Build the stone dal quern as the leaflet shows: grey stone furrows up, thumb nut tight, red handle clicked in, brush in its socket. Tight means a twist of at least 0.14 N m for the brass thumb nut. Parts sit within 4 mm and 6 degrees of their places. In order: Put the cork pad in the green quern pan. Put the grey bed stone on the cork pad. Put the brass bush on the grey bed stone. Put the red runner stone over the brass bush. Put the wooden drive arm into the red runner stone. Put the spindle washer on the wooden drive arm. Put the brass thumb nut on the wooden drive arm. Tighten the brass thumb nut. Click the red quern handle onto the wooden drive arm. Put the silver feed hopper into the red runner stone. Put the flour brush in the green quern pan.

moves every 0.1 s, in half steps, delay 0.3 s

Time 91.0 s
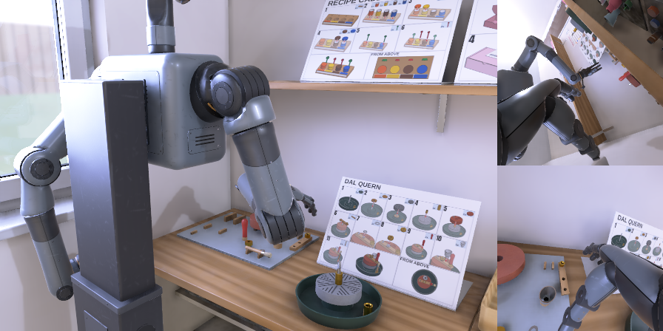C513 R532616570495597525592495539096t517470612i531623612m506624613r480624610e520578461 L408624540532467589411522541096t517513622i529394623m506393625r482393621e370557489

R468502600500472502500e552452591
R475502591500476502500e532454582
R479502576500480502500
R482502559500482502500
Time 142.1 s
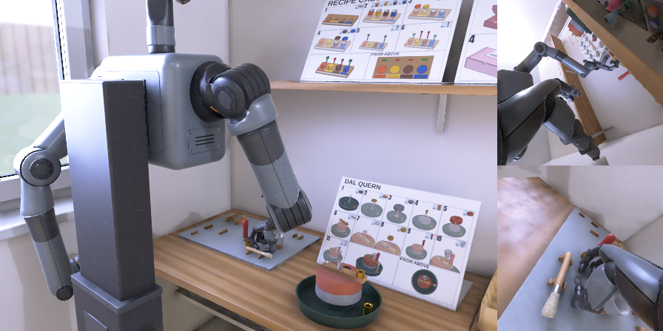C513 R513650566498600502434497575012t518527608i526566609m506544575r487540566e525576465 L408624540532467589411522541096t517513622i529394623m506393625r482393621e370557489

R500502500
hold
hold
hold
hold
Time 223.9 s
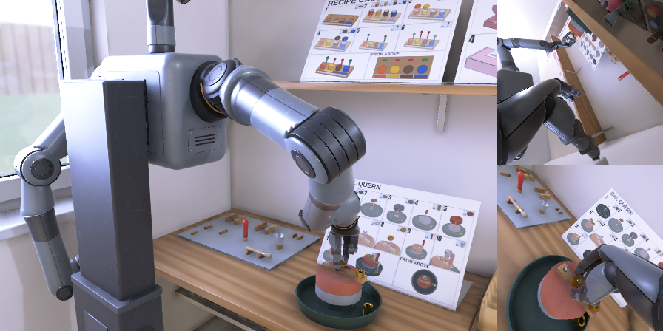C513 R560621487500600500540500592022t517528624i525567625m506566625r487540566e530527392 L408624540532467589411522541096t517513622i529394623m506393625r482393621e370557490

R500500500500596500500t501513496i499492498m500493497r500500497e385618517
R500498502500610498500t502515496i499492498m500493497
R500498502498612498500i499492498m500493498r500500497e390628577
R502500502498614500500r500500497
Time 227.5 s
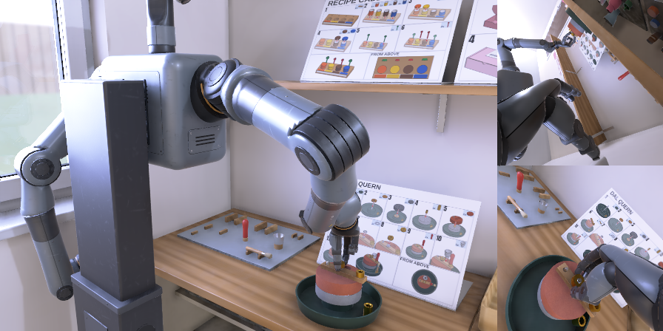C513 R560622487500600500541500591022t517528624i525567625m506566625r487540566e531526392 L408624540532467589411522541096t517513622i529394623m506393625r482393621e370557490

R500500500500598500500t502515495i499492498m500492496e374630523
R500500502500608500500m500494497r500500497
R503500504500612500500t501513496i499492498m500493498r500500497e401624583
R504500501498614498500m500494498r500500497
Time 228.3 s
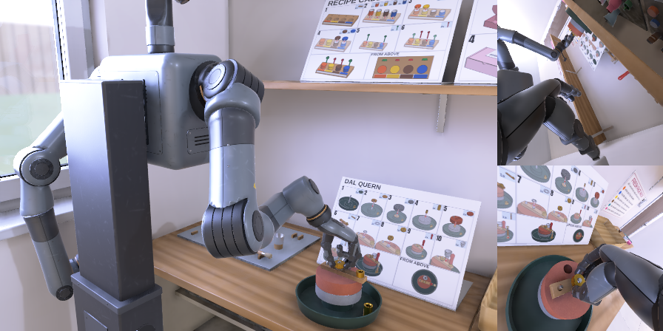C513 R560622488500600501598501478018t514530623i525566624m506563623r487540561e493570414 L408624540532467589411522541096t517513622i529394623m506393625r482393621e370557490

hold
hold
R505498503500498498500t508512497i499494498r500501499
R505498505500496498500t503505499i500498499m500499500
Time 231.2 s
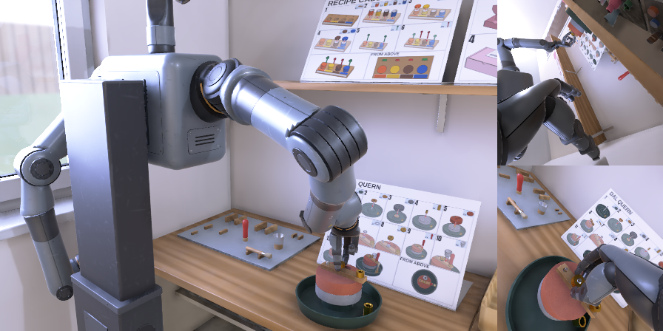C513 R560622487499600501539500592021t517528623i525567624m506565625r487540566e531526392 L408624540532467589411522541096t517513622i529394623m506393625r482393621e370557490

R500498500500510500500t503524491i499486496m500487495r500500497
R500498500498516500500t503528489i499484495m500486494r500500497
R500500500498522500500t502522492i499488496m500488495r500500497
R500500500500526500500t503521493i499489497
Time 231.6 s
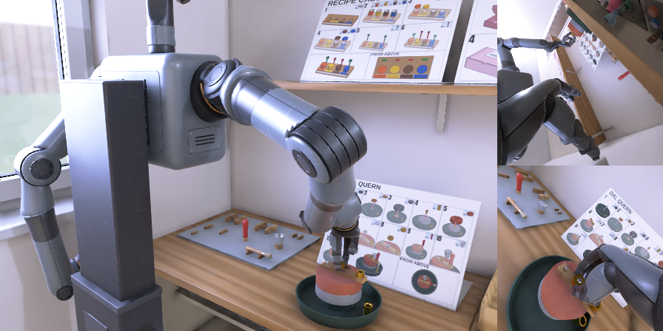C513 R560622487499600501541500591018t517530623i525566624m506564624r487540562e530527392 L408624540532467589411522541096t517513622i529394623m506393625r482393621e370557490

R500498500500526500500m500489495r500501497
R502500500500528500500t505525490i499488496m500487494
R502500498500528498500t507528488i499486495m500485493
R502500498500528498500t508531487i499485495m500484493r500501499
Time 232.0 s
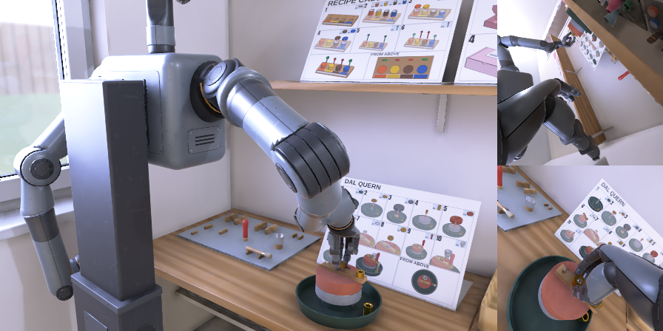C513 R560622488499600501556500583018t515530623i525565624m506564624r487540559e522535391 L408624540532467589411522541096t517513622i529394623m506393625r482393621e370557489

R502500500498528500500
R502500500498528500500r500502499
R502500498500530500500t510531487
R502500498500530500500
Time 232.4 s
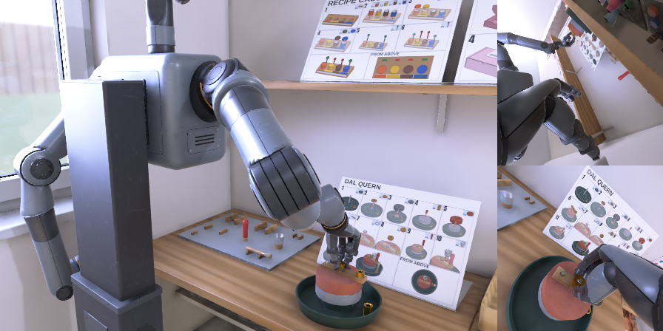C513 R560622488499600501572500570017t513531622i525564624m506564624r487542557e513544392 L408624540532467589411522541096t517513622i529394623m506393625r482393621e370557489

R502500498500528500500
R502500498500528500500
R502500498498530500500
R502500498498524500500t512532486
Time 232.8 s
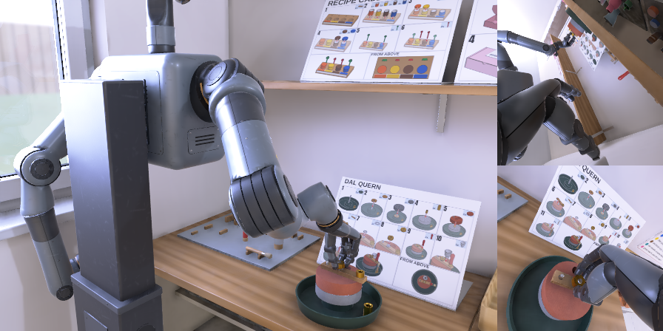C513 R560622488499600501585500553017t513530623i525564624m506564624r486543556e505551395 L408624540532467589411522541096t517513622i529394623m506393625r482393621e370557489

R498500502500512500500i499483494m500489495
hold
hold
Rt506518494i499490497m500494497
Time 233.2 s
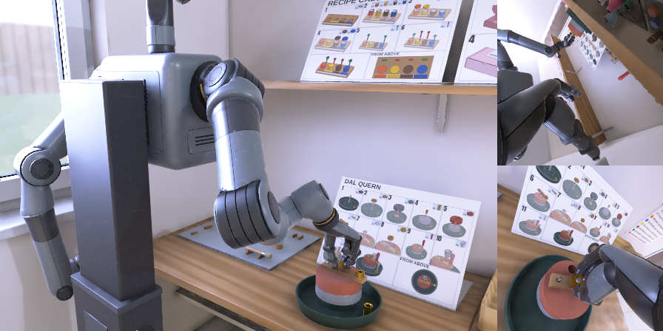C513 R561622487499600500593500537015t514531622i525565624m506560623r486543556e501556398 L408624540532467589411522541096t517513622i529394623m506393625r482393621e370557490

Rt501502500i500499500m500499500
Rt500499500i500501500m500501500
Rt500499500i500501500m500501500
Rt501499500i500502500m500501500
Rt501498500i500502500m500502500
Rt501496500i500504500m500504500
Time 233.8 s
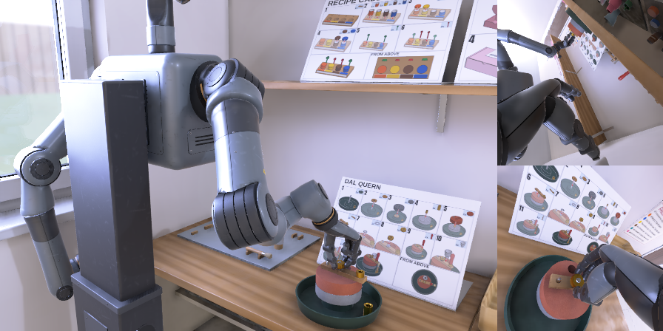C513 R560622488500600500593500537020t513529623i525567625m506563624r486543556e501556398 L408624540532467589411522541096t517513622i529394623m506393625r482393621e370557490

Ri500502500
Rt500498500i500499500
Rt501499500m500502500r500499503
Rt502499500i500499500r500499505
Rt502499501m500502501r500499505
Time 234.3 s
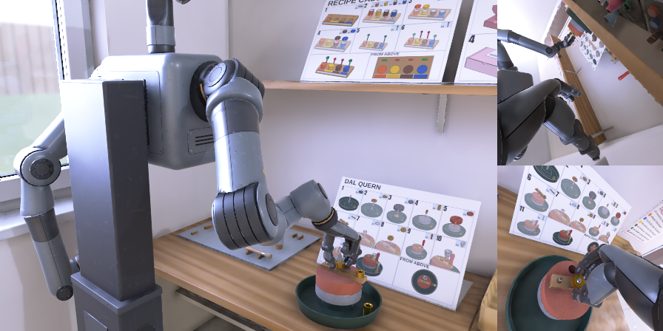C513 R560622488499600500593500537027t514525623i526571625m506567624r486543556e501556398 L408624540532467589411522541096t517513622i529394623m506393625r482393621e370557490

Rr500499505
Rt501500501r500499505
Rt501500500r500499504
Rr500499503
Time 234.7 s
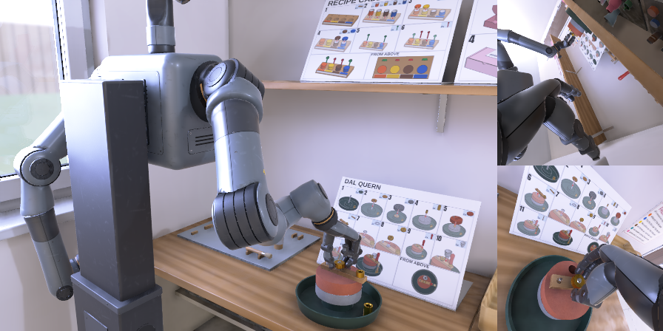C513 R560622488499600500593500537029t516524623i526569625m506569624r487542561e501556398 L408624540532467589411522541096t517513622i529394623m506393625r482393621e370557490

hold
hold
hold
hold
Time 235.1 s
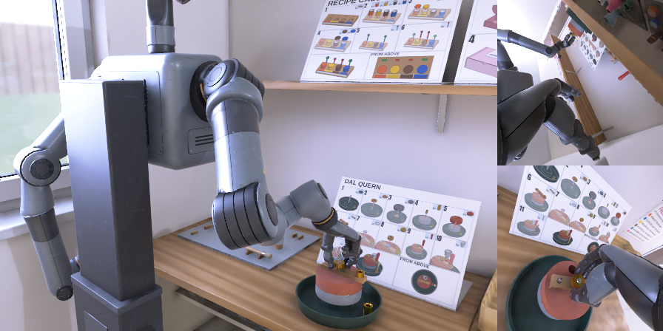C513 R560622488499600500593500537029t517524624i526569625m506569625r487540567e501556398 L408624540532467589411522541096t517513622i529394623m506393625r482393621e370557490

R498500500500490500500
R498498500500474500500e529468479
R500498500500446500500
R500500498500420500500
R500500498500410500500e619378472
R502500498502416500500
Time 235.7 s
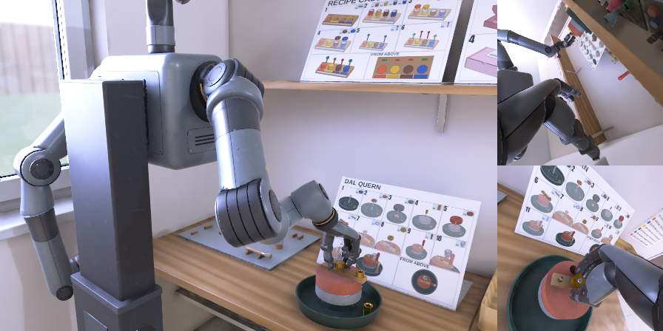C513 R560621488500600500587500550029t517524624i526569625m506569625r487540567e507549394 L408624540532467589411522541096t517513622i529394623m506393625r482393621e370557490

R502498500502448500500
R500498500500482502500
R498498500
R498498500500500500500
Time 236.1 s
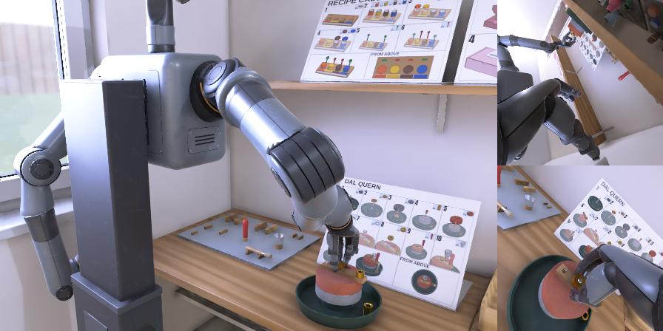C513 R560622487500600500542500591029t517524624i526569625m506569625r487540567e529528392 L408624540532467589411522541096t517513622i529394623m506393625r482393621e370557490

hold
hold
R502502500t500503500i500497500m500497500
R502502500t500505500i500495500m500495500
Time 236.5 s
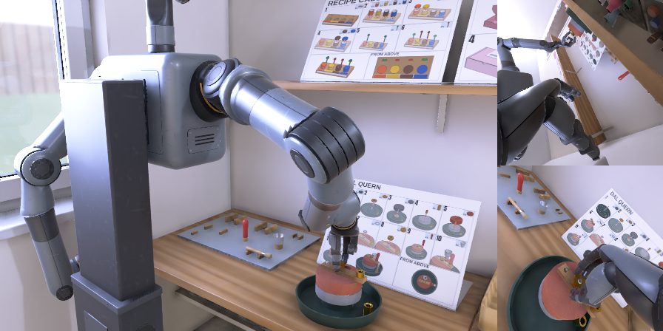C513 R560621487500600500539500592029t517524624i526569625m506569625r487540567e530527392 L408624540532467589411522541096t517513622i529394623m506393625r482393621e370557490

Rt500505500i500495500m500495500
R500500498t500504500i500499500m500495500
Rt501500500i500499500m500499500
Rt501513497i499492498m500493497r500500499
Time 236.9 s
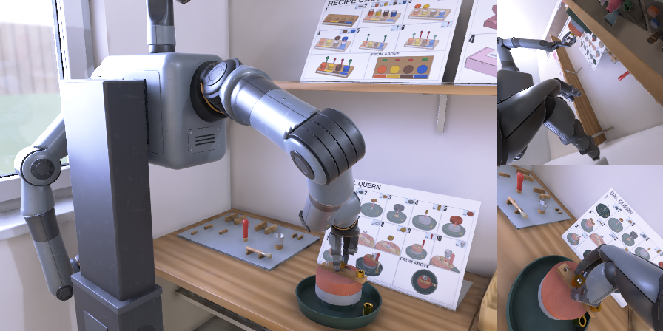C513 R560622488500600500539500592023t517527624i525567625m506566625r487540567e530527392 L408624540532467589411522541096t517513622i529394623m506393625r482393621e370557490

Rt503525491i499485495m500487494r500500497
R500500498500502500500t504534485i498481493m500482491
R500500498500508500500t504532486r500500497
R502500500500514500500t505532486i498480493m500482492r500500497
R502500500500520500500r500500497
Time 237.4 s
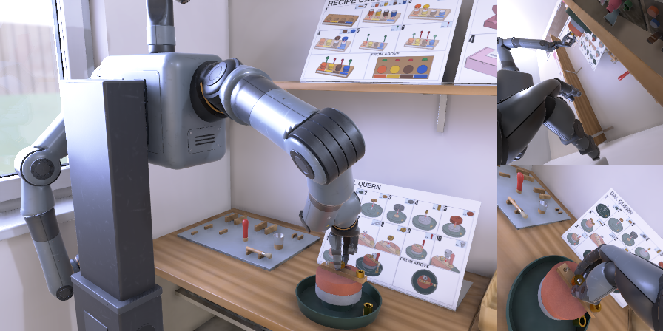C513 R560622487500600500540500592017t516531623i525565625m506565624r487540564e530527392 L408624540532467589411522541096t517513622i529394623m506393625r482393621e370557490

R502500498500526500500r500500497
R502500498500528500500
R502500498500528500500i498481493r500501497
R502500498498528500500t509533485
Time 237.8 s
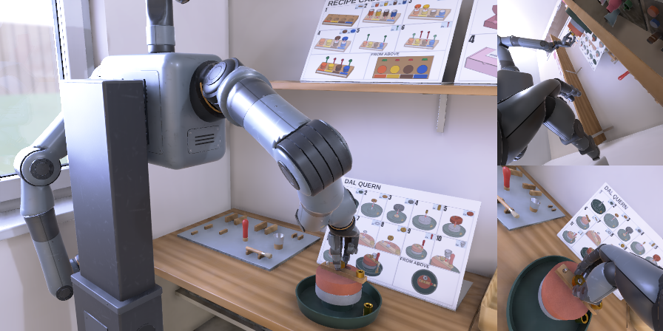C513 R560622488499600501552500585017t514531623i525564625m506565625r487540561e524533391 L408624540532467589411522541096t517513622i529394623m506393625r482393621e370557490

R502500498498530500500
R500500500500530498500t510532486r500501499
R500500500500528498500
R500500498500528500500t511533486r500501499e469530511
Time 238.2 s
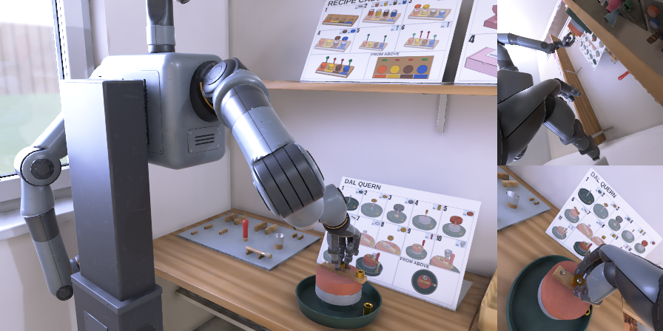C513 R560622488499600500569501573016t512531623i525565625m506563624r487541558e515542391 L408624540532467589411522541096t517513622i529394623m506393625r482393621e370557490

R500500498500528500500
R502500498500528500500
R502500498500530500500t512533485
R502500498498530500500
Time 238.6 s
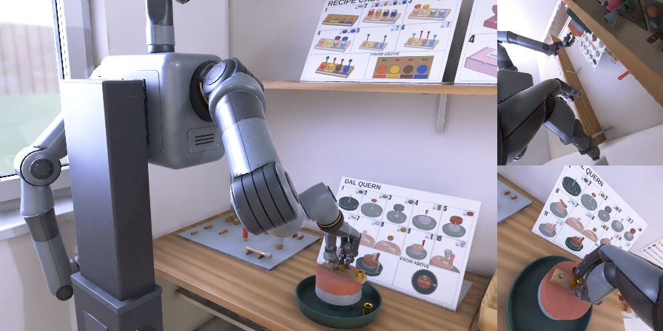C513 R560622488500600500582500557017t513531623i525564625m506564624r486543557e507549394 L408624540532467589411522541096t517513622i529394623m506393625r482393621e370557490

R498500500500526500500m500487494
R497500505500516500500t511533485i498479492m500489495
hold
Ri498477491m500492496
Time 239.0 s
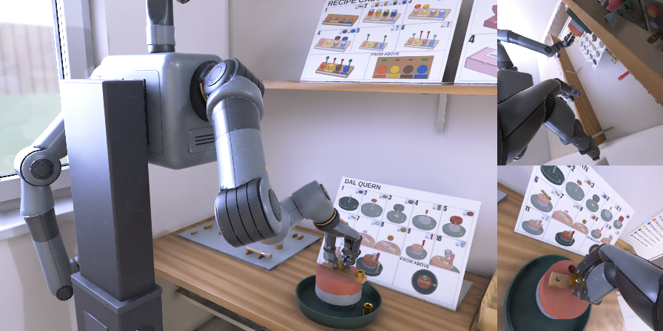C513 R561622487500600500592500539014t514532623i525566625m506558622r486543557e500556398 L408624540533467589411522541096t517513622i529394623m506393625r482393621e370557490

hold
R500500500500500500500
hold
hold
hold
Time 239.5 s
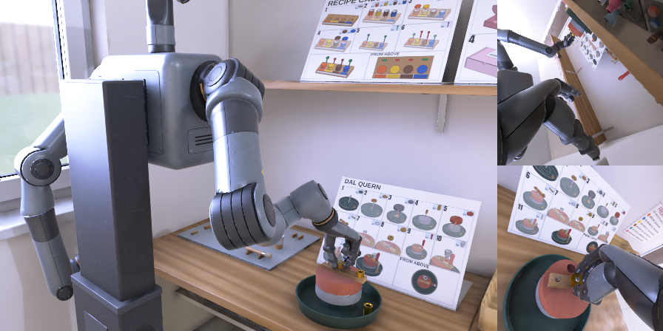C513 R561622487500600500593500537013t515532623i525566625m506558622r486543557e500556398 L408624540532467589411522541096t517513622i529394623m506393625r482393621e370557490

R500500500t511532485i498476491m500494497
L500500500
hold
hold
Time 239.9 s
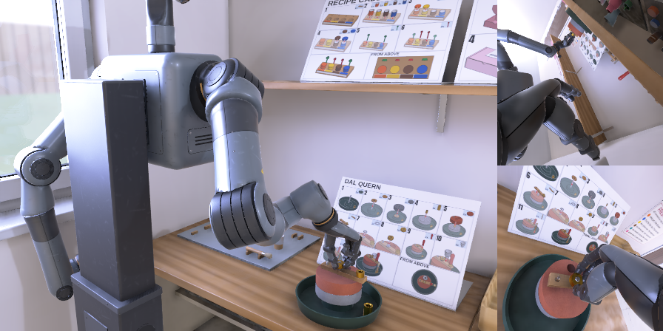C513 R561622487500600500593500537013t515532623i525567625m506557622r486543557e500556398 L408624540532467589411522541096t517513622i529394623m506393625r482393621e370557490

Rt511531487i498478492m500494498
Rt506515495i499489497m500497499
Rt499500500i500499500m500501500
Rt500499500i500501500
Rt500499500i500501500m500502500
Rt501499500i500502500m500502500
Rt501497500i500503500m500504500
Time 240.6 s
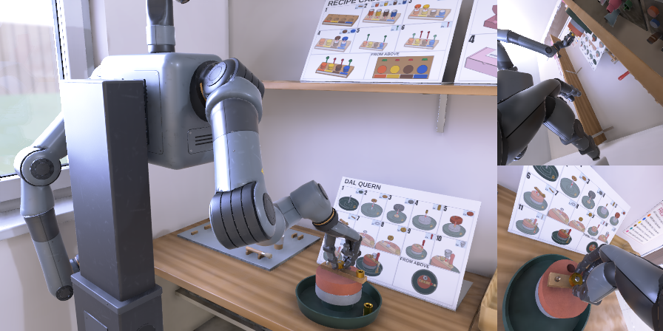C513 R561622487500600500593500537017t514530623i525568625m506558622r486543557e500556398 L408624540532467589411522541096t517513622i529394623m506393625r482393621e370557490

Rt501493500i500504499m500509501r500499504
Rt501494500i500502499m500511502r500499505
Rt501497501i500499500m500507502r500499505
Ri500497500m500502501r500499505
Rr500499505
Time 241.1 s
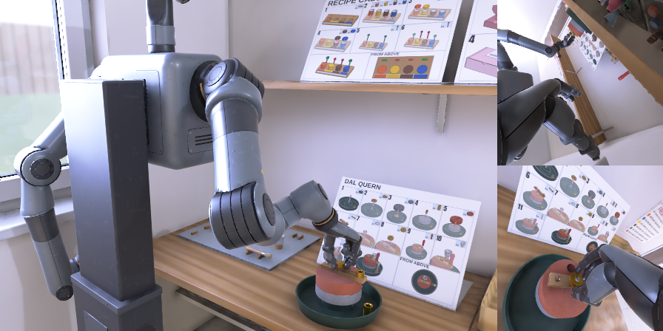C513 R561622487500600500593500537027t516525623i526572625m506565623r487542559e500556398 L408624540532467589411522541096t517513622i529394623m506393625r482393621e370557490

hold
hold
Rr500500501
hold
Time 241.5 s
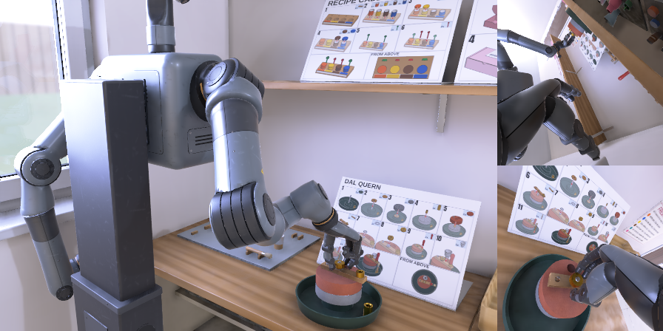C513 R561622487500600500593500537030t516524624i526570625m506570624r487540565e500556398 L408624540532467589411522541096t517513622i529394623m506393625r482393621e370557490

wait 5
R495498507502488502500
R492498513502472502500
R496498511500446500500
R499500504500422500500e595410462
R502500498502410500500
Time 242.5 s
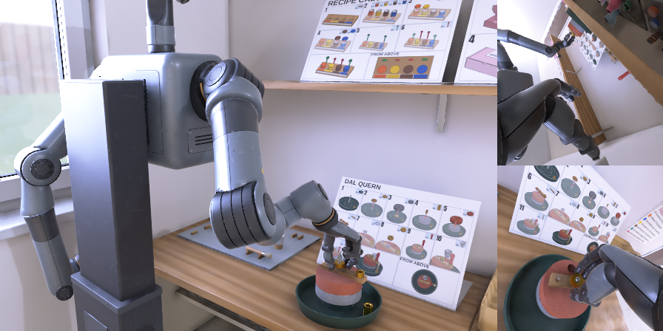C513 R560621488500600500590500543029t516524624i526570625m506569624r487540567e502554396 L408624540532467589411522541096t517513622i529394623m506393625r482393621e370557490

R502500498502416500500
R502498500500448500500
R502496502500480500500
R498498500
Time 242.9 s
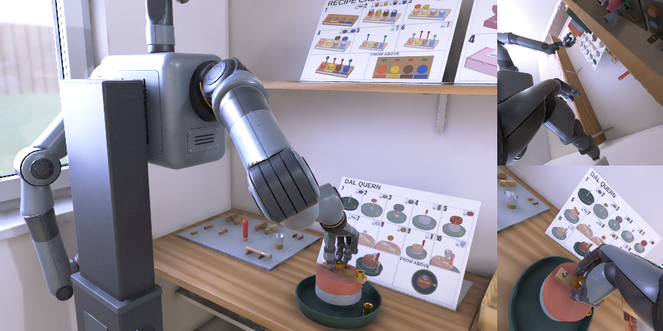C513 R559622488500600500553500585029t516524624i526570625m506570624r487540567e525532391 L408624540532467589411522541096t517513622i529394623m506393625r482393621e370557490

hold
hold
hold
R502502500
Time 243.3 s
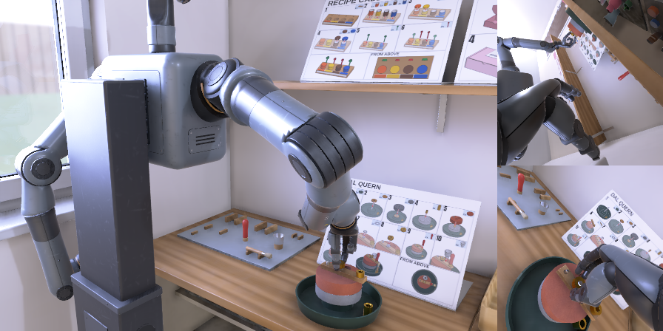C513 R559621488500600500539500592029t516524624i526570625m506570624r487540567e529528392 L408624540532467589411522541096t517513622i529394623m506393625r482393621e370557490

hold
hold
hold
hold
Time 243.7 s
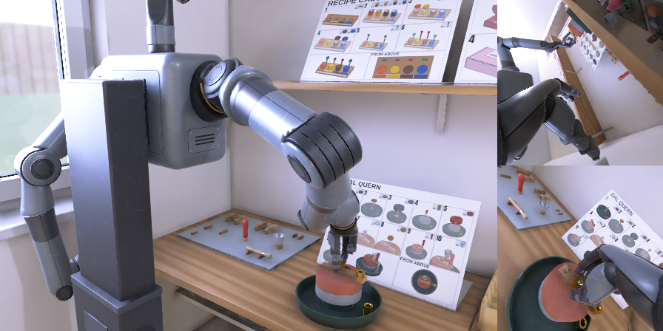C513 R560622488500600500539500592029t516524624i526570625m506570624r487540567e529528392 L408624540532467589411522541096t517513622i529394623m506393625r482393621e370557490

hold
R504500497t500506500i500495500m500495500
R505500495
Rt500506500i500495500m500495500
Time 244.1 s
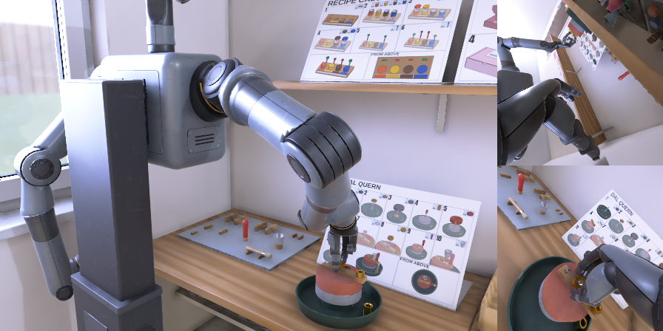C513 R559621488500600500539500592029t516524624i526570625m506570624r487540567e529528392 L408624540532467589411522541096t517513622i529394623m506393625r482393621e370557490

Rt500501499i500499500m500499500
Rt501514496i499493498m500494498r500500499
Rt503527490i499487496m500488495r500500497
R500500500500502500500t505535485i499482494m500483492
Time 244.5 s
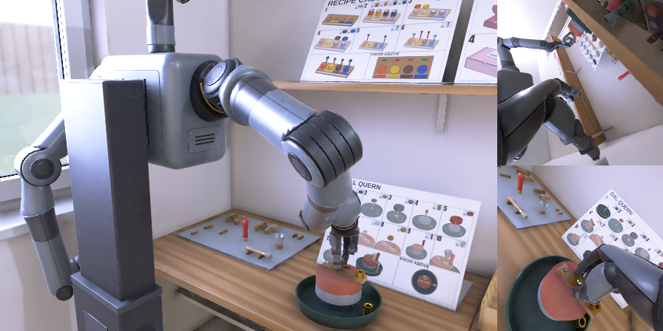C513 R560621488500600500539500592021t516528624i525566625m506566625r487540567e530527392 L408624540532467589411522541096t517513622i529394623m506393625r482393621e370557490

R502500500500504500500t505534485r500500497
R502500500500508500500i499482493m500483492r500500497
R502500500500512500500r500500497
R502500500500520500500r500500497
R502500500500526500500e465534495
